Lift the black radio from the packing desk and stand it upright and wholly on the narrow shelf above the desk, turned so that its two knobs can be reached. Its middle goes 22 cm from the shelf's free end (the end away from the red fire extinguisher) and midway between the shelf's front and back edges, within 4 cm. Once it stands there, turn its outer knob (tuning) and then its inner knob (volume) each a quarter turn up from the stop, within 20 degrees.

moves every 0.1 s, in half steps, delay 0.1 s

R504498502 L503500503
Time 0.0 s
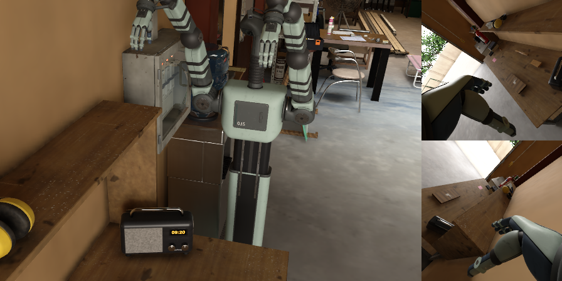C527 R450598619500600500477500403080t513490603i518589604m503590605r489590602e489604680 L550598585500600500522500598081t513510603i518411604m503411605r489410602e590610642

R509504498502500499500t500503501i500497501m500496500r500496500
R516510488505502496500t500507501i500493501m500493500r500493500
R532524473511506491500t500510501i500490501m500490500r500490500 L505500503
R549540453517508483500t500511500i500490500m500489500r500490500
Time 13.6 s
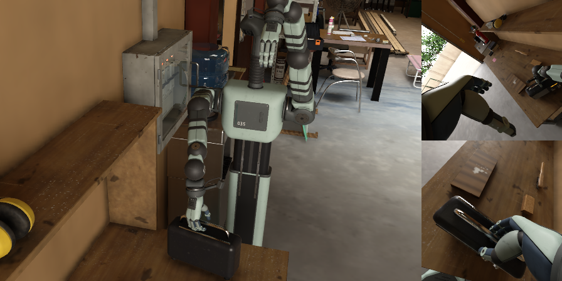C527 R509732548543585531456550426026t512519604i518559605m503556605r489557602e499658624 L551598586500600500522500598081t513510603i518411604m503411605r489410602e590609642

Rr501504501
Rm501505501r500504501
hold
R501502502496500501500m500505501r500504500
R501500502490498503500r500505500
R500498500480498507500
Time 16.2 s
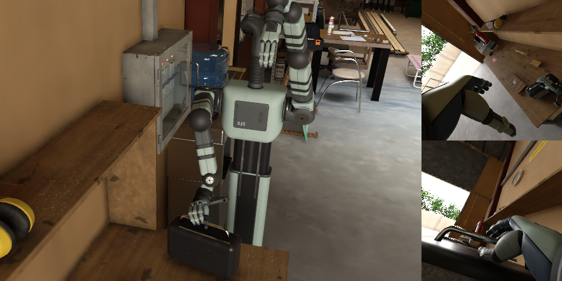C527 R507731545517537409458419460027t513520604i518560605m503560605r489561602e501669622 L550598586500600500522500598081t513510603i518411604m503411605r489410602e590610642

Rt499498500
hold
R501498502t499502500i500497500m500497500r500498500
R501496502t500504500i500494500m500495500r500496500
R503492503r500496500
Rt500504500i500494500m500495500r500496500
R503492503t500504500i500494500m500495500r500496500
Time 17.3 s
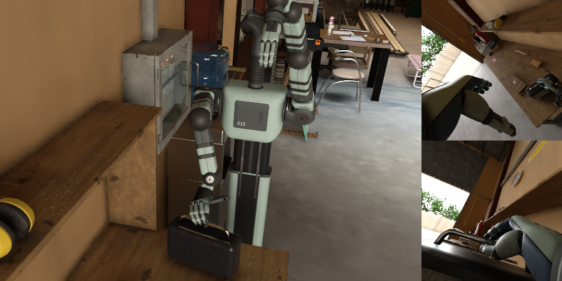C527 R508730546517537409458419460009t513527605i518548606m503549605r489552602e501668622 L550598585500600500522500598081t513510603i518411604m503411605r489410602e590610642

Rm500495500r500495500
Rt500507498i499493498m500499499r500494500
Rt502525490i498483494m501494496r500492500
R503496503t505538479i498475488m501490493r501493500
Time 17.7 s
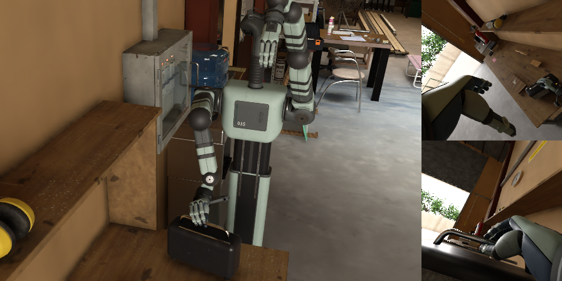C527 R507730545517537409458419460006t513527604i517547606m503546605r489546602e501668622 L550598585500600500522500598081t513510603i518411604m503411605r489410602e590610642

R503490503t507542473i499471483m501487492
R501478502500502500500t508540474i501471483r502493497
R502460499497504500500i499474484m500493496r501494497
R500446497498508501500i498477486m501495498
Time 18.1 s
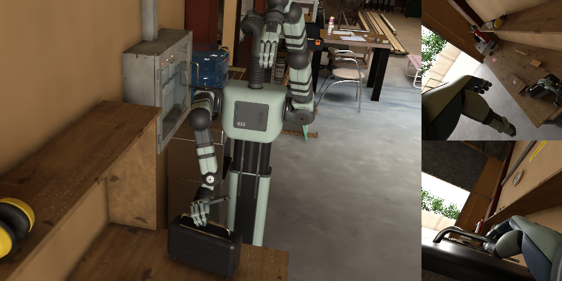C527 R508729545516538409457419459000t510535602i517540604m503539601r490538601e499665623 L550598585500600500522500598081t513510603i518411604m503411605r489410602e590610642

R499432496500514500500
R499422493502518499500i498479487
R500414487502522499500i498478487
R500408484503526500500t510536476r500499500
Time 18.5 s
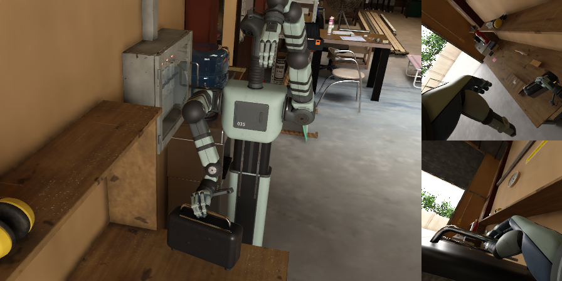C527 R507716543506538408453419464000t510535602i517540604m503539602r490536600e491659625 L550598585500600500522500598081t513510603i518411604m503411605r489410602e590609642

R501402483503530500500t510536475
R504400483502534499500
R508402482502536499500t510536475i498477486
R511404482502538499500e532542485
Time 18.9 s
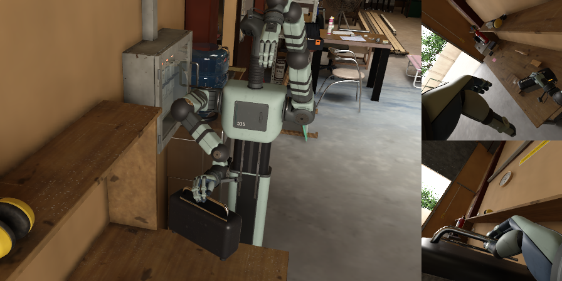C527 R506697538485540410446420474000t510535602i517540604m503539602r490537600e483664626 L550598585500600500522500598081t513510603i518411604m503411605r489410602e590609642

R514404485500536497500
R518404490500534497500
R519400494499532498500
R517396498500528500500
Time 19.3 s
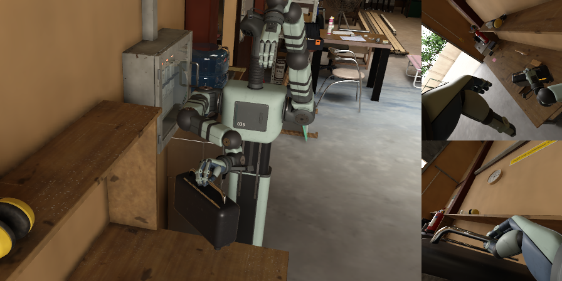C527 R507679534462541417440421488000t510534602i517540604m503539602r490536600e496667623 L550598585500600500522500598081t513510603i518411604m503411605r489410602e590610642

R514388501498524501500
R508384506497520500500
R502380511499518498500t511536475i498477485
R492378515500514500500
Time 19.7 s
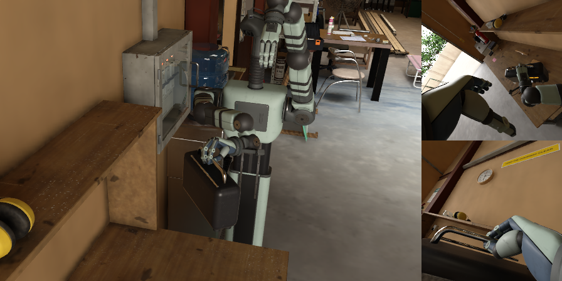C527 R509657533449540424439421499000t510534602i517540604m503539602r490536600e509656625 L551598585500600500522500598081t513510603i518411604m503411605r489410602e590610642

R484376519500512500500
R476376524500510500500
R468376527500508500500
R462380533500508500500
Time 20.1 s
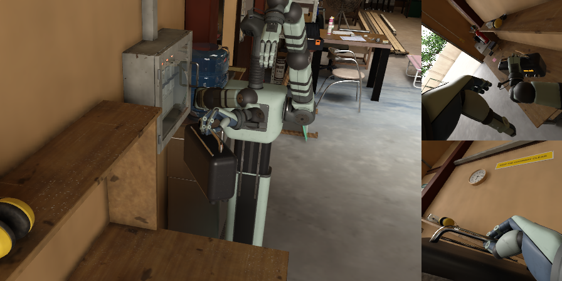C527 R505633536442541430439421504000t511534602i517539604m503538602r490536600e515643630 L551598585500600500522500598081t513510603i518411604m503411605r489410602e590610642

R455382536497510500500
R450388540497510500500
R444394545500510500500
R437404546500510500500e472466516
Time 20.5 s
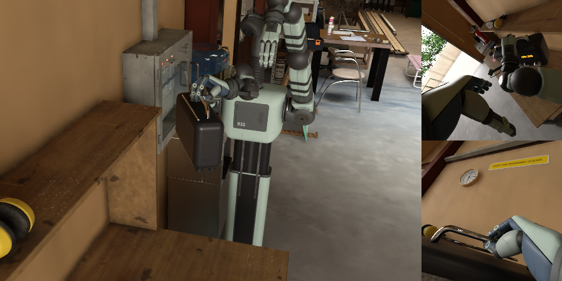C527 R495610542437541434440421509000t511534602i517539604m503538602r490536600e516634635 L550598585500600500522500598081t513510603i518411604m503411605r489410602e590610642

R430418544500510500500
R419434541500510500500t512536476m501495497r500498499
R412450536500512500500
R405466531500512500500
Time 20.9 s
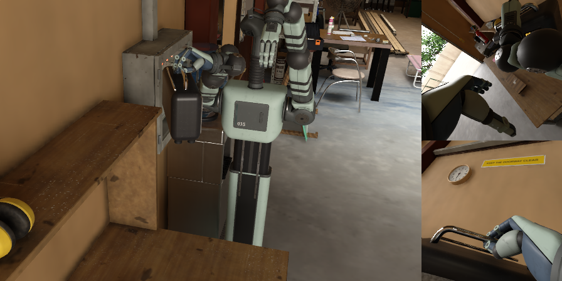C527 R479595549432541439440421513000t511534602i517539604m503538601r490536600e509628638 L550598585500600500522500598081t513510603i518411604m503411605r489410602e590610642

R399480524498510501500
R394492517498508501500t512536475i498477485r500500501
R394506512499508498500
R402512508499506498500
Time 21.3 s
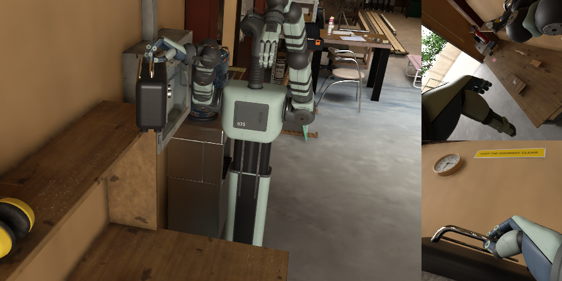C527 R457592552428540444442420517000t511534602i517539604m503538601r490536601e499628638 L550598585500600500522500598081t513510603i518411604m503411605r489410602e590610642

R416512506500506500500
R431508506
R451506508500502500500
R467504510498502501500e472514495
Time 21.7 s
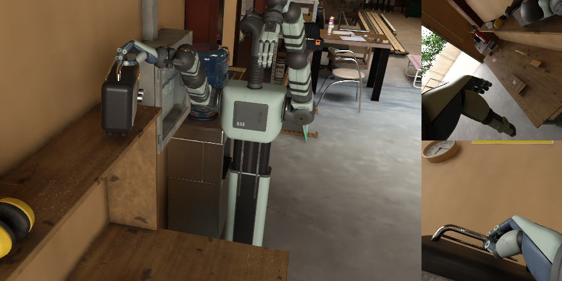C527 R438596551426541447442421519000t511534602i517539604m503538601r489536601e493631637 L550598585500600500522500598081t513510603i518411604m503411605r489410602e590610642

R482502510e473512497
R494500511
R501498510499500498500
hold
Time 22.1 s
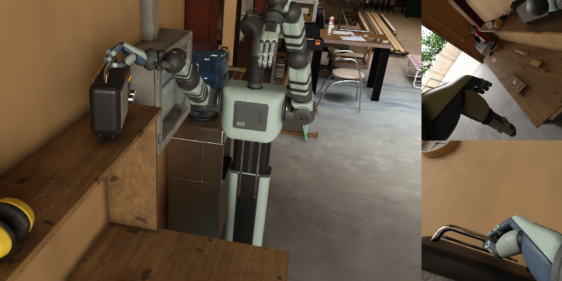C527 R433597551425540447443420520000t511534602i517539604m503538601r489536601e488633637 L550598585500600500522500598081t513510603i518411604m503411605r489410602e590609642

R511496509t512536476r501498499
hold
hold
hold
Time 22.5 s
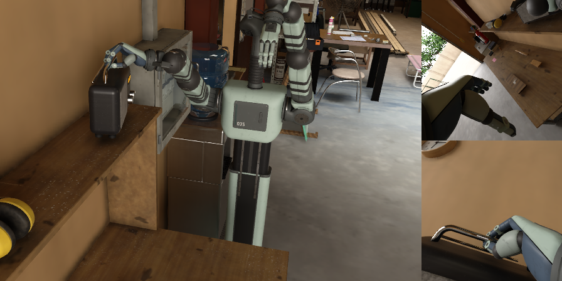C527 R433597551425540447443421520000t512534602i517539604m503537601r490536601e489633637 L550598585500600500522500598081t513510603i518411604m503411605r489410602e590609642

hold
R506498513500500497500
R506504513499500496500
R506506513499502496500
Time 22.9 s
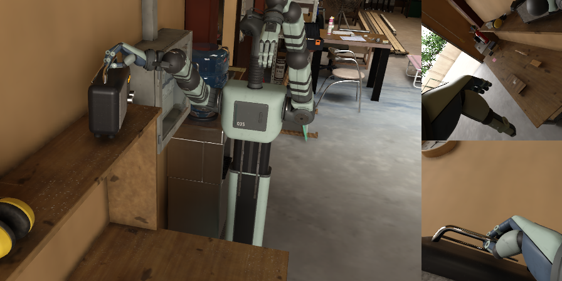C527 R433598551426541447442421520000t512534602i517539604m503537601r490535601e488633637 L550598585500600500522500598081t513510603i518411604m503411605r489410602e590609642

R506506513500502494500
R508506512
R508508512
R505508512
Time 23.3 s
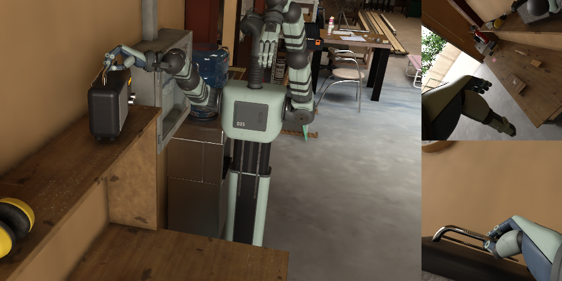C527 R432600552426543448440423521000t512534602i517539604m503537601r490535601e487633638 L550598585500600500522500598081t513510603i518411604m503411605r489410602e590609642

R506506510
R506506510
R509508511
R508494509i497475484m501495497r501496497
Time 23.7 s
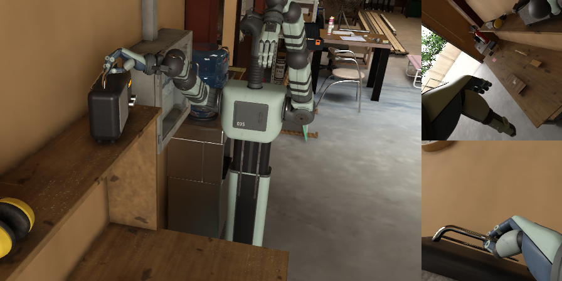C527 R432602552426543448440423521000t512535602i517541604m503537601r490536601e484633638 L550598585500600500522500598081t513510603i518411604m503411605r489410602e590609642

Rt511534477i497473483
hold
Rr501500500
Rr500502501
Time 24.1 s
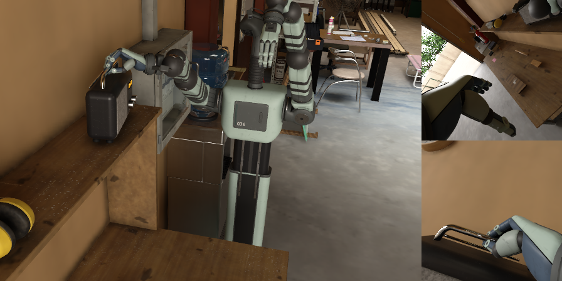C527 R432602552426544448440423521000t513535603i518541605m505536601r491533599e486633638 L550598585500600500522500598081t513510603i518411604m503411605r489410602e590609642

Rm499496498r500501501
hold
R509496511r500499499
R509498511
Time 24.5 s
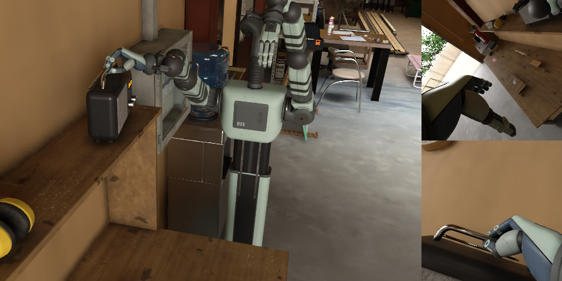C527 R432602552426543448440423521000t513535603i518541605m504536601r491534600e486633638 L550598585500600500522500598081t513510603i518411604m503411605r489410602e590609642

R506500510m500496497
Rr500500501
R503502510i497472482r500501501
hold
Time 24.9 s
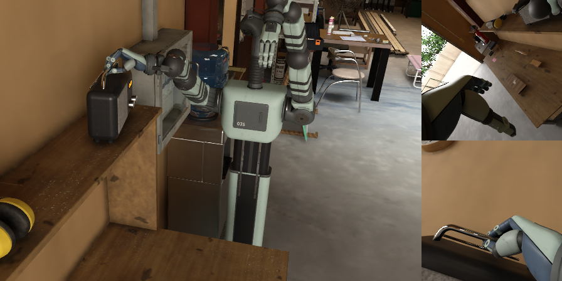C527 R433602552426543448440423521000t513535603i518541605m504535600r490534600e485633638 L550598585500600500522500598081t513510603i518411604m503411605r489410602e590609642

Ri496471481r500499499
hold
R505494509
hold
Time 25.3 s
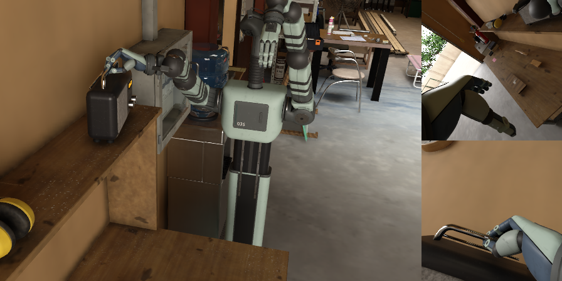C527 R432602552426544448440423521000t513536603i518541605m504535600r490534599e486633638 L550598585500600500522500598081t513510603i518411604m503411605r489410602e590609642

hold
hold
R506500510t509531481i496475484m500497498r500500501
R506502510t504514494i498489495m500499499r500500501
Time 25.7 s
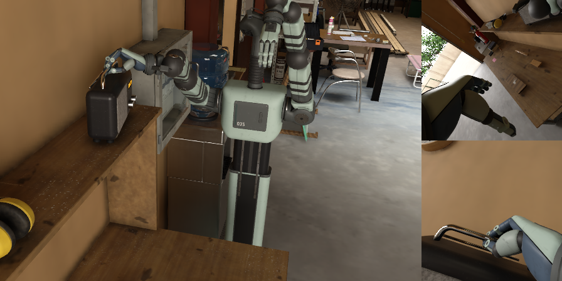C527 R432602552426543448440423521000t513536603i518541605m504535600r490534600e486633638 L550598585500600500522500598081t513510603i518411604m503411605r489410602e590609642

Rt500499500i500499500m499500500r500500499
R505504509500500500500i500500499m499501500r500500499
Ri500499499r500501499
Rt499500500i499499499m500502500r500502500
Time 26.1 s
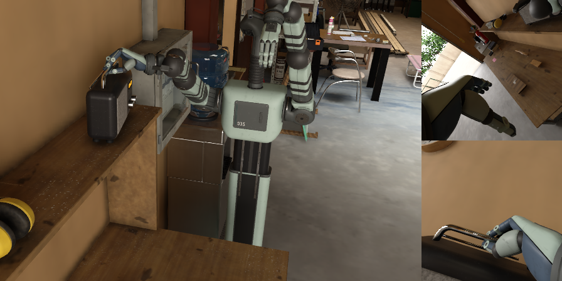C527 R433602552427543447440423522000t514533603i519545606m503536600r490535599e484633638 L550598585500600500522500598081t513510603i518411604m503411605r489410602e590609642

Rt499499499i499500498m500503500r500503500
Rt499494500i500507499m499508502r499508501
Rt499488501i500514498m499512503r499512501
Rt499486501i500518496m500516503r499520503
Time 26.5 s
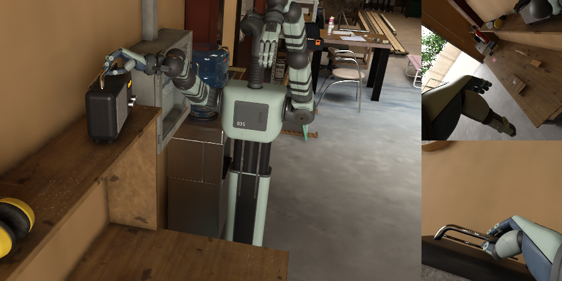C527 R432602552427543448440423521007t513527603i518551605m503544602r489543600e484633638 L550598585500600500522500598081t513510603i518411604m503411605r489410602e590610642

Rt500489501i499513499m500517503r500519502
Ri499505501m501512502
Rt500493501i500499502
Rt499493501
